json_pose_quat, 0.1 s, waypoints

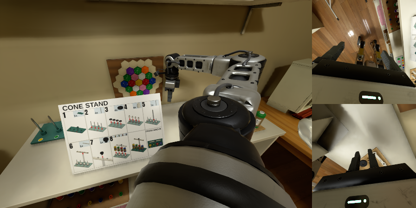R 236 -629 177, 0 0 -100, 18 -98 0, 24. L 339 148 309, 0 0 -100, 0 -100 0, 110. Base. Head -66 35. Camera 76 -81 539, 33 -74 -58, -91 -41 0
{"right": {"position": [0.236, -0.629, 0.177], "rotation": [0.000, 0.996, 0.091, 0.001], "gripper": 0.024}, "left": {"position": [0.339, 0.148, 0.309], "rotation": [0.001, -1.000, 0.000, 0.001], "gripper": 0.110}, "base": [0.000, 0.000, 0.000], "head": [-1.149, 0.619]}

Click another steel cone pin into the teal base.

{"right": {"position": [0.236, -0.628, 0.177], "rotation": [0.000, 0.996, 0.089, 0.000]}, "left": {"position": [0.340, 0.149, 0.309], "rotation": [0.000, -1.000, 0.000, 0.000]}, "base": [-0.046, 0.004, -0.176], "head": [-1.146, 0.619]}
